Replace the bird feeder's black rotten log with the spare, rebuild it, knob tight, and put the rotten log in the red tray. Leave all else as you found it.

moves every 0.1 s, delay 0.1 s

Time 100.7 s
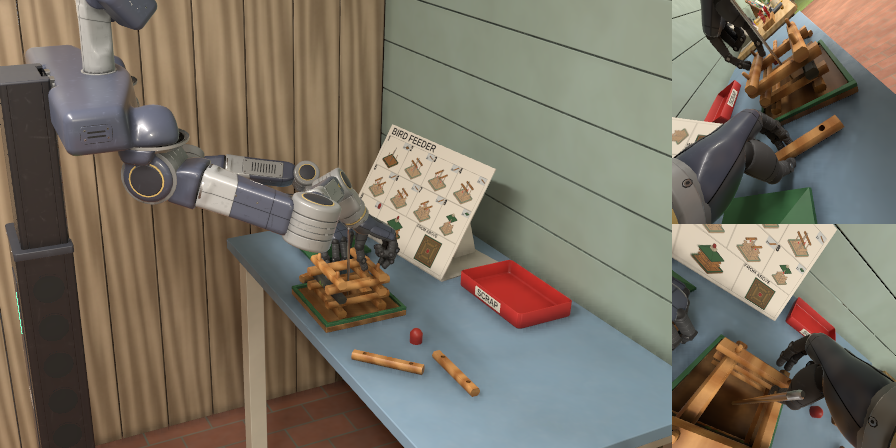C524 R524726715500600500591500542030t515524625i524568626m506569625r490540566l479539560e489661625 L500749757506600492438510578017t515471624i524439625m506439625r490457556l478459551e407692782

Rt500506500i500494500m500495500
Rt500505500i500494500m500495500
Rt500500499i500499500m500495500
Rt500503499i499497499m500499499
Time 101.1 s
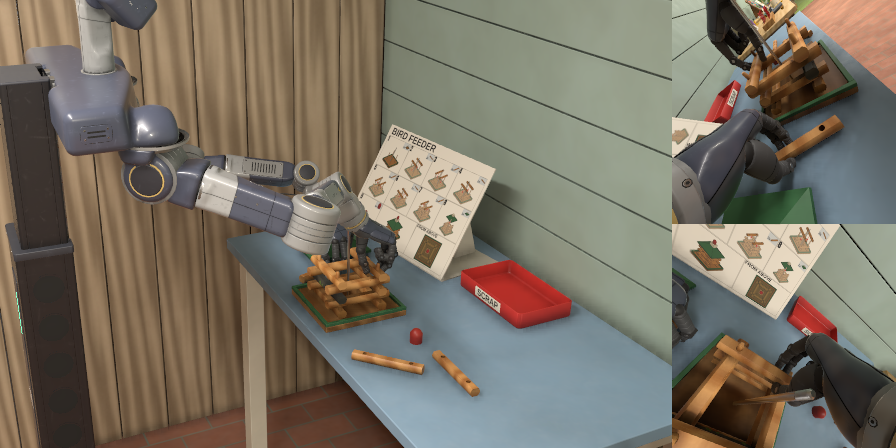C524 R524727715500600500591500542020t515528625i524562626m506563626r490540566l479539560e489662625 L500749757506600492438510578017t515471624i524439625m506439625r490457556l478459551e407692782

Rt501512497i499494498m500497498r500500499l500500499
Rt502521495i498491497m499494497r500500497l500500497
Rt502524492i498488496m499491496l501500497
Rm499490496r500500497
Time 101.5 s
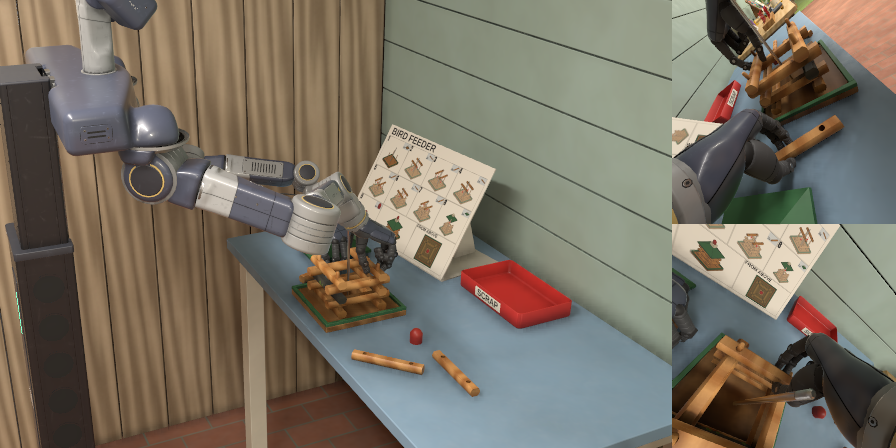C524 R524727715500600500591500542018t515529625i524562626m506562625r490540565l479539559e489662625 L500749757506600492438510578017t515471624i524439625m506439625r490457556l478459551e407692782

Ri498487496r500500497l501501497
Rm500489496
Rr500500497
R499498499501500501500r500501497l500500498
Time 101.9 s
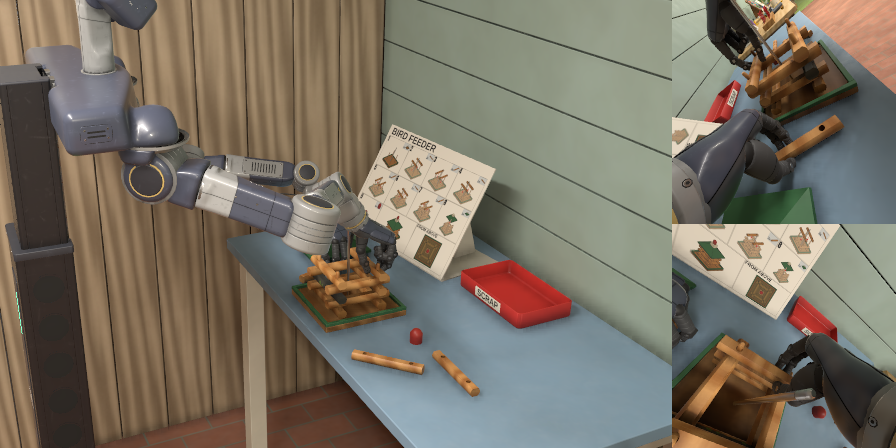C524 R524727715500600500591500542017t515530624i524562626m506562625r490540561l479540555e489662625 L500749757506600492438510578017t515471624i524439625m506439625r490457556l478459551e407692782

R499496499502500501500
R499492499502500501500r500501498l500500498e501494498
R499489499
R500484500
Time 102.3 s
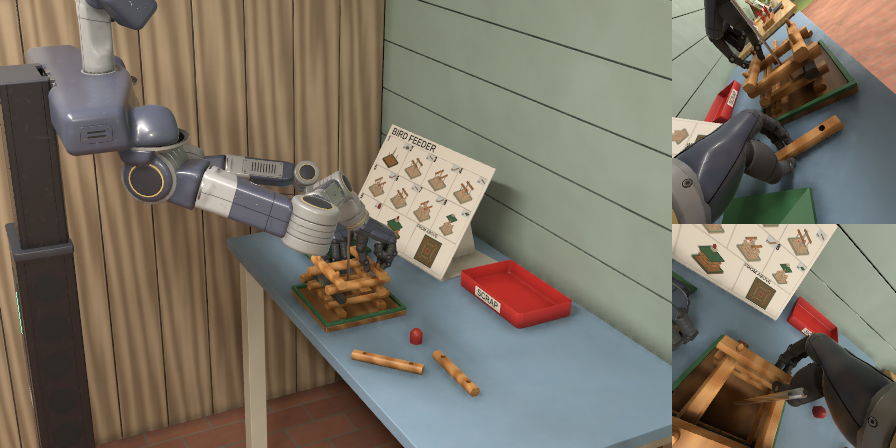C524 R523726715499600503591500542017t515530624i524562626m506562625r490541558l479540553e489661624 L500749757506600492438510578017t515471624i524439625m506439625r490457556l478459551e407692782

R499482500r499501499l500501499
R499483500
R499487499
R499493500r500501499l500501499
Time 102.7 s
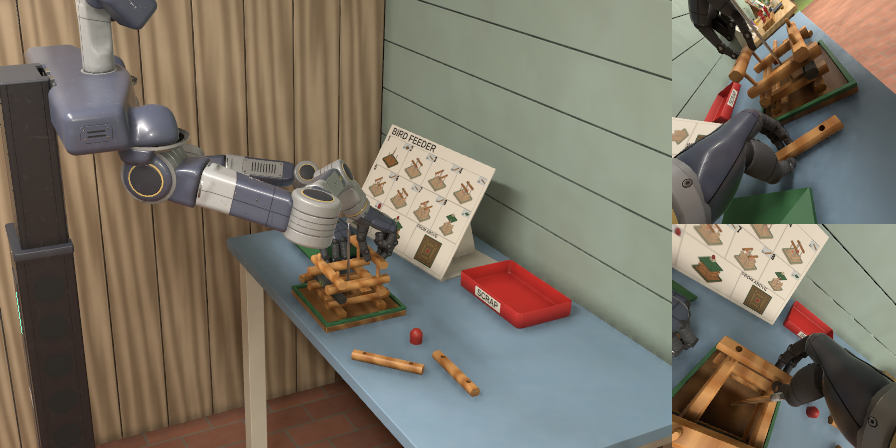C524 R524718715499600503591500542017t515530624i524561626m506562625r490542557l478541552e490658623 L500749757506600492438510578017t515471624i524439625m506439625r490457556l478459551e407692782

hold
hold
hold
R501492499 Lt501489497i499506498m500505498
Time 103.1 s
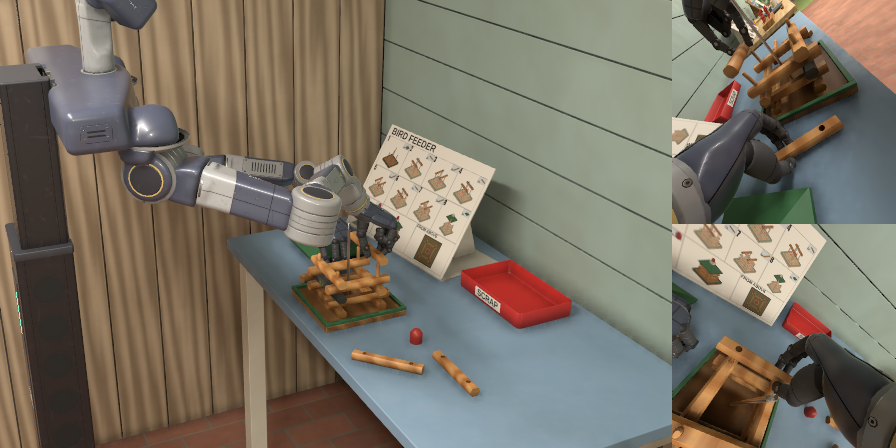C524 R524717715498600503591500542017t515530624i524561626m506562625r490542556l478542551e490657624 L500749757506600492438510578017t515471624i524439625m506439625r490457556l478459551e407692782

R505486498 Lt499500500i500501500m500501500
R515487497e502489500 Lt500502500i500498500m500499500
R526492495 L499498500t500503500i500497500m500497500
R537498492499499499500 L499492500t500503500i500496500m500496500
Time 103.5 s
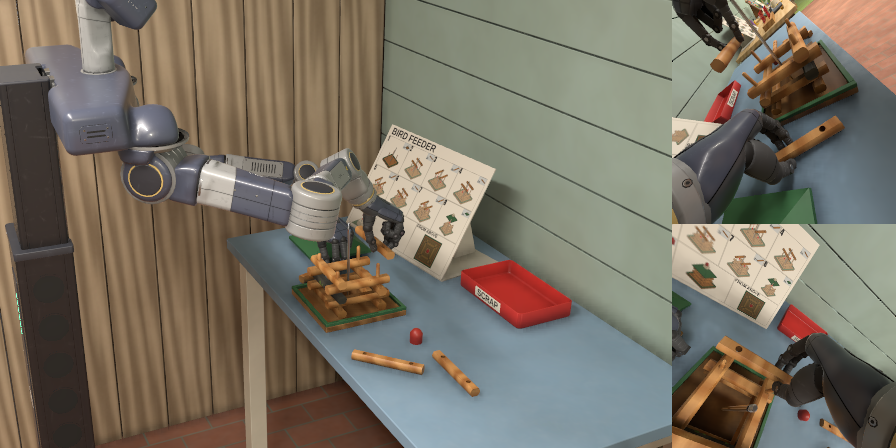C524 R530713714498600503591500542017t515530624i524561626m506562625r490542556l478542551e490654623 L500749757506600492438510578021t515473624i524437626m506437625r490457556l478459551e407692782

R543504489 L499482499500499500500t500507500i500491500m500491500r500501502l500501501
R539514484 L499471498500498500500t500505500i500491500m500491500r500503503l500501504
R531524479e498511499 L499465496500495500500r500502506l500501503
R523533474500500499500e496514495 L498466493500489500500r500501504l501501505
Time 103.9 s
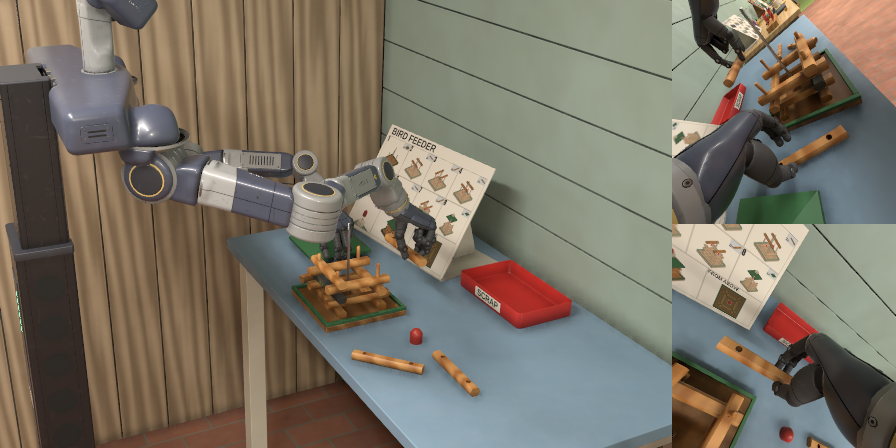C524 R548719707499600501590501543017t515530624i524561626m506562625r490542556l478542551e490657624 L500738757506599492435510575036t515479624i524428626m506428625r490460559l478460554e405691785

R518540471499499499500e493521493 L497470491500484500500l501501504
R515542470e493523495 L497472489500482500500r500500502l501501504
R514542472e493521497 L498473488500481500500r500500502l500500502
R510538479500500499500e494518501 L498475487500481500500r500500502l500500502
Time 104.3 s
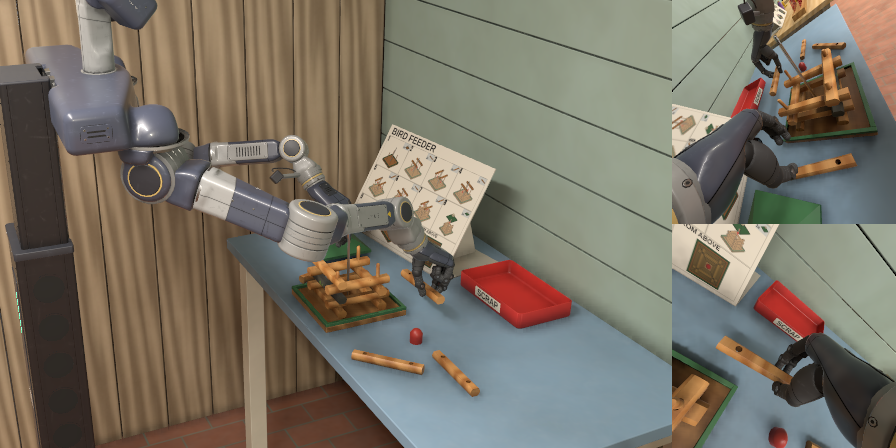C524 R555735696499600500590501544017t515530624i524561626m506562625r490542556l478542551e488663621 L499726753508600494420510559037t515479624i524427626m506427625r490460563l479461558e401691787

R506533486 L498476486500481500500r500500502
R502524494 L497479485500481500500r500500502
R500515499 L496482482500481500500r500500502
R499506500 L496485480500481500500
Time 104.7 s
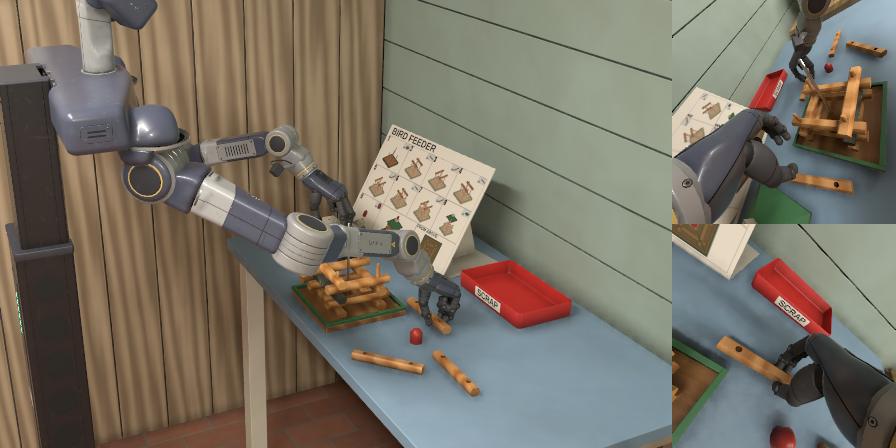C524 R557748691499600500590500544017t515530624i524561626m506562625r490542556l478542551e485670622 L499717747509600497406510533037t515479624i524427626m506427625r490460565l478461560e401691787

L497488478500481500500
L497492476500481500500e516501489
L496494474500481500500
L496496472500481500500
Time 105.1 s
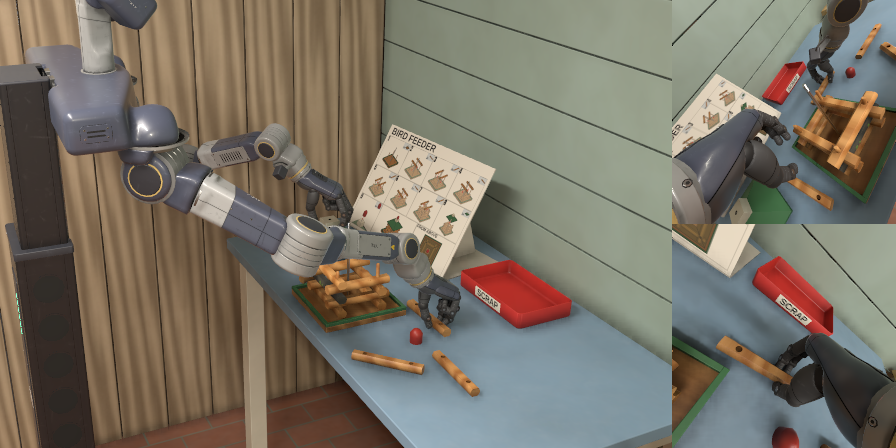C524 R557749691500600500590500544017t515530624i524561626m507562625r490542556l478542551e485671623 L498712737510599500401510505037t515479624i524427626m506427625r490460566l478461560e406692782

L496499471500481500500
L496500471500481500500
L496500471500482500500
L496501474500483500500
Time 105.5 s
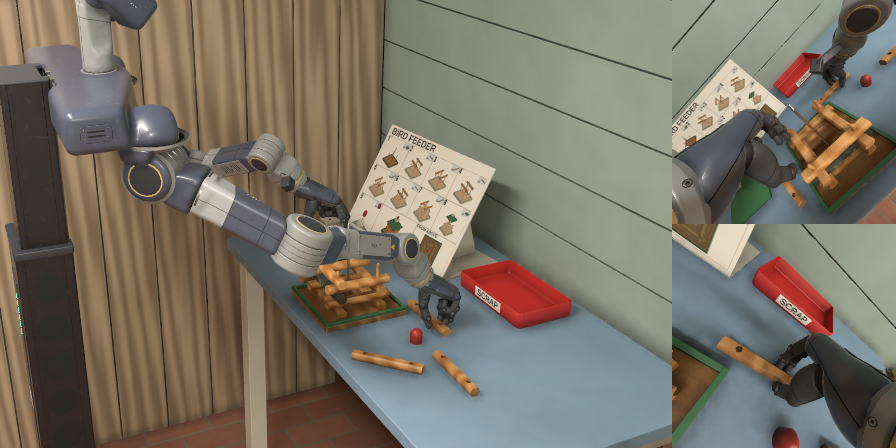C524 R557749691500600500590500544017t515530624i524561626m507562625r490542556l478542551e485671623 L496712723510599502404510473037t515479624i524427626m506427625r490460566l479461560e418693770

L496504479500485500500
L497511486500490500500e510499486
L498517491500495500500
L498519496
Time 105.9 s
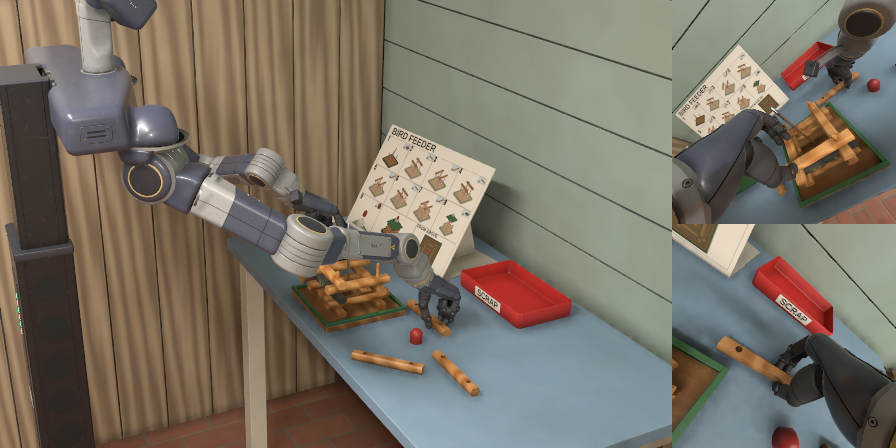C524 R557749691500600500590500544017t515530624i524561626m507562625r490542556l478542551e485671623 L495715716509599504409510459037t515479624i524427626m506427625r490460566l479461560e423693764

L498519499
L499511501500500500500
hold
hold
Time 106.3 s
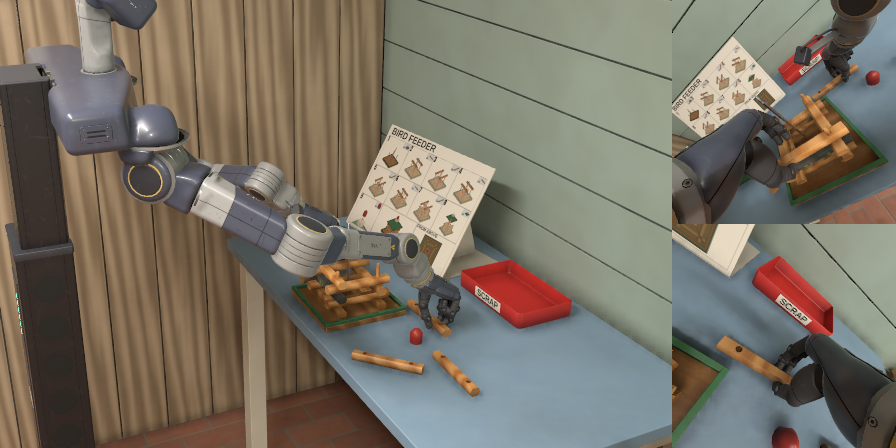C524 R558749691500600500590500544017t515530624i524561626m507562625r490542556l478542551e485671623 L495722716509600504410510458037t515479624i524427626m506427625r490460566l479461560e421696763

L499506499t500496500i500505500m500504500
L499512498500501500500i500506500m500505500
L499514499t500496500i500506500m500505500
L499511500t500496500i500506500m500505500
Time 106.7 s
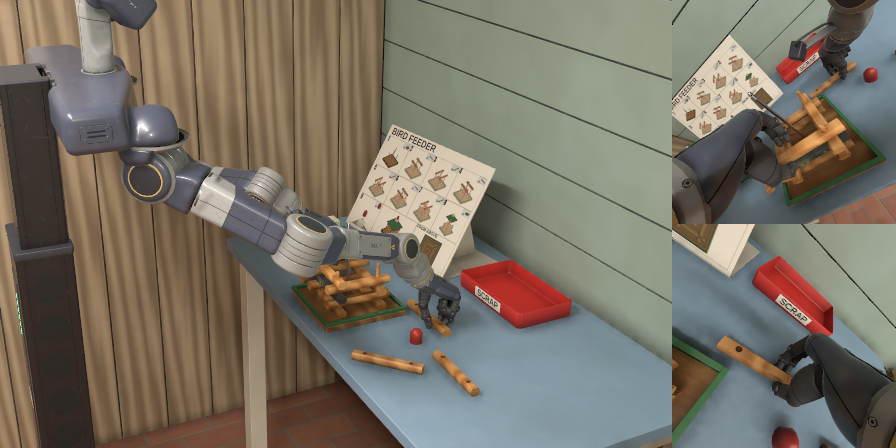C524 R557749691500600500590500544017t515530624i524561626m507562625r490542556l478542551e485671623 L495726715509600504409510459029t515476624i524432626m506432625r490460566l479461560e419697762

L499506501i500506500m500505500
Lt500497500i500506500m500505500
L499500500t500496500i500506500m500505500
Li500501499m500505500
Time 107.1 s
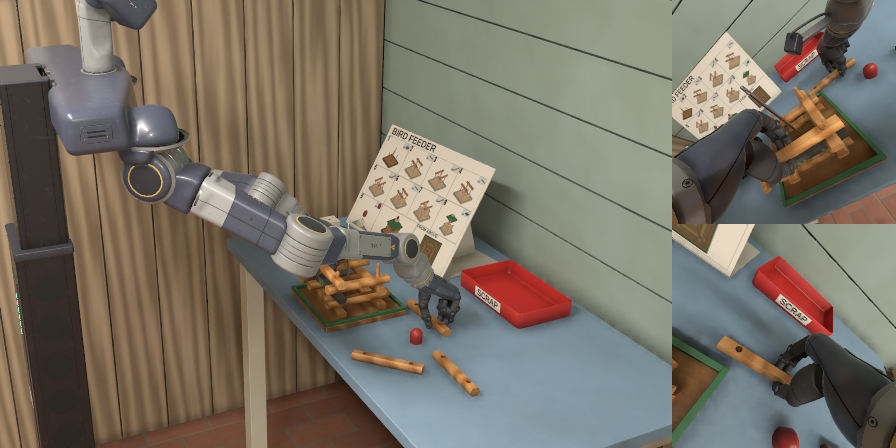C524 R558749691500600500590500544017t515530624i524561626m507562625r490542556l478542551e485671623 L495728715509600504409510459021t515473624i524437626m506437625r490460566l479461560e418698762

Lt500499500i500503499m500501500
Lt501492498i499507498m500503498r500500499l500500499
Lt502484495i498511497m500507496r500500497l501500497
Lt502479493i498513496m500510495
Lr500500497
Li498514496m499510496r500500497l501500497
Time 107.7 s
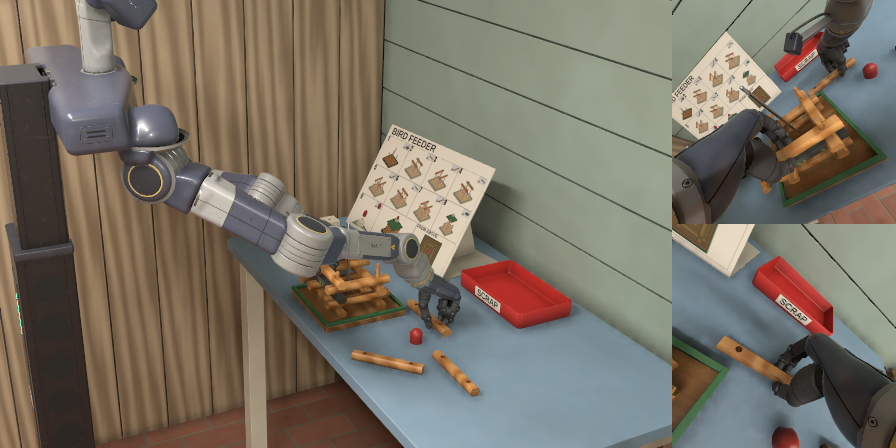C524 R558749691500600500590500544017t515530624i524561626m507562625r490542556l478542551e485671623 L495728715509600504409510459017t515470624i524439626m507438625r490460563l479461557e418698762

hold
Li497514495r500500497
L498498500499500499500t502480493r500500497l500500498
L498495501498500499500
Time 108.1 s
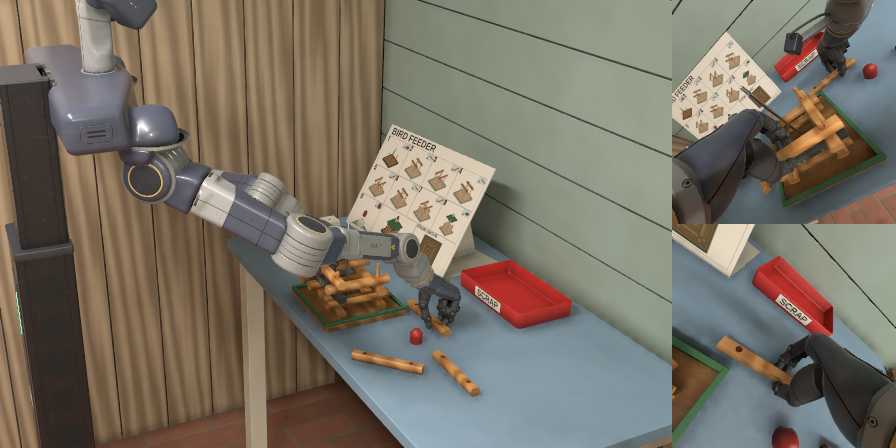C524 R558749691500600500590500544017t515530624i524561626m507562625r490542556l478542551e485671623 L495728715509600504410510459017t515471624i524439626m506439625r490460560l479461555e418698762

L498492501
Rt503522493m499489495r500501500 L499489500i498513495r500499498l500499498
L499484500e508492503
L499481500
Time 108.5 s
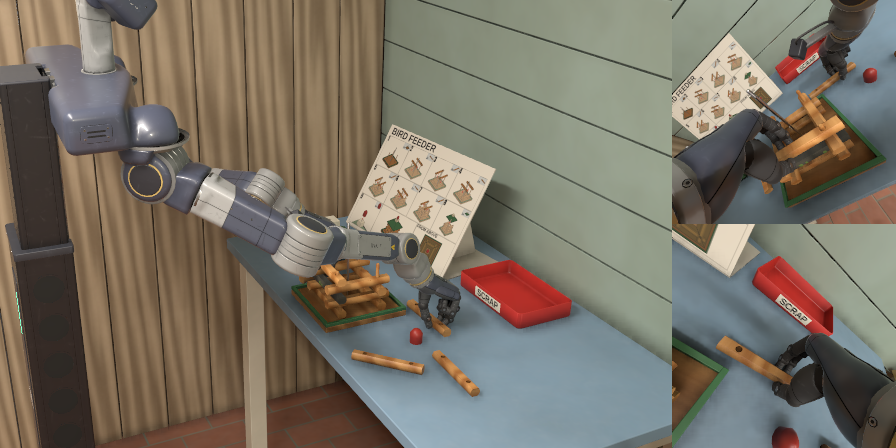C524 R558749691500600500590500544017t515530624i524561626m506562625r490543556l478542551e485671623 L495724715510600502410510458017t515471624i524439626m506439625r491460558l479460552e419696763

L499483500r499499499l500499499
L498488500
L499493501
Lt503479493r500498499l500499500
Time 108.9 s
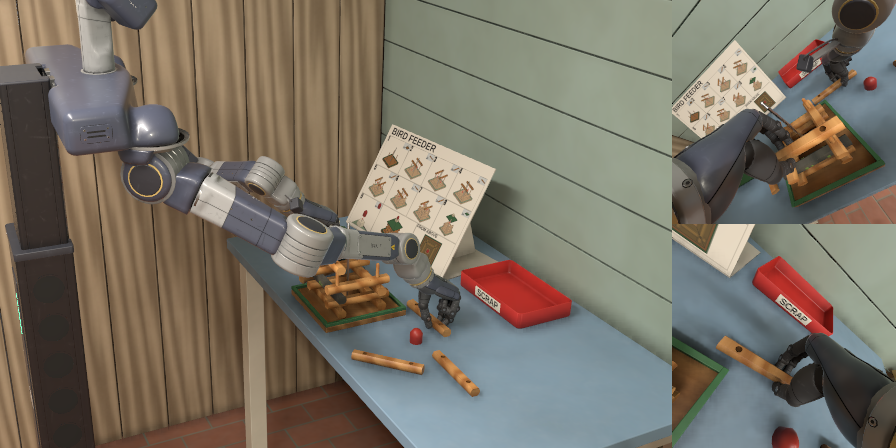C524 R557749691500600500590500544017t515530625i524561626m506561625r490543556l478542551e485671623 L495718715510600502410510458017t515471624i524440626m506439625r490459556l478459551e421695763

hold
hold
Rt502511497i499494498m500495498 L497492502
Rt500501500i500499500m500499500 L494486504
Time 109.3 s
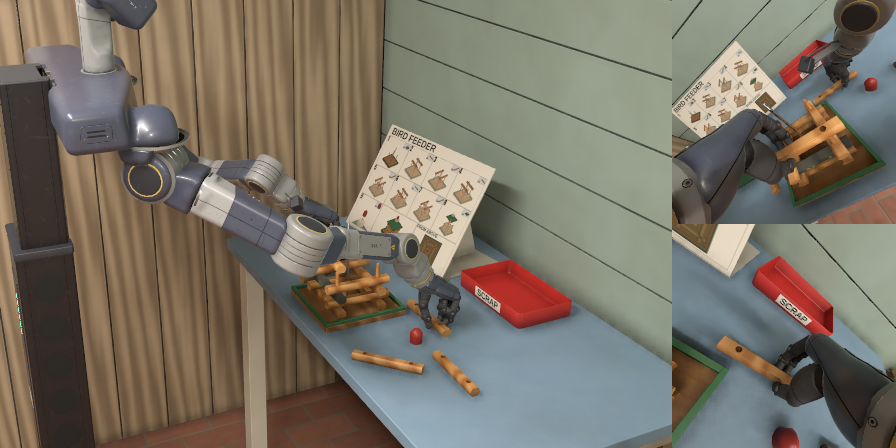C524 R557749691500600500590500544017t515530625i524561626m506561625r490543556l478542551e485671623 L495717715509600502410510458017t515471624i524440626m506439625r490457556l478458551e422694763

Rt500499500i500502500m500502500 L488487511500502500500
R498498501t500498500i500503500m500503500 L480492519500503500500
R498492501t500497500i500504500m500504500 L470496529500504500500e469510523
R498483501t500493500i500509500m500507500r500499502l500499501 L463499536500506500500e457513527
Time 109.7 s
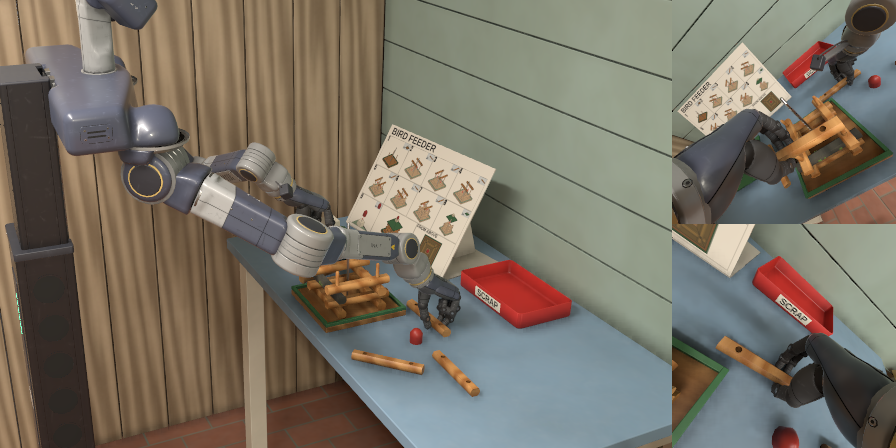C524 R557749691500600500590500544022t515527625i524564626m506564625r490543556l478542551e485671623 L489713721510599502408510461017t515471624i524440626m506439625r490457556l478458551e418695767

R497474500i500510500m500508500r500500504l501497503 L460501539500506500500e447515523
R494470500500498500500i500507500r500499505l500499504 L461503539501506501500e441515517
R489474499500492500500r500497505l500499503 L467510537501506501500e439512511
R485481499501487499500r500497504l500501504 L474519536501506501500e438509507
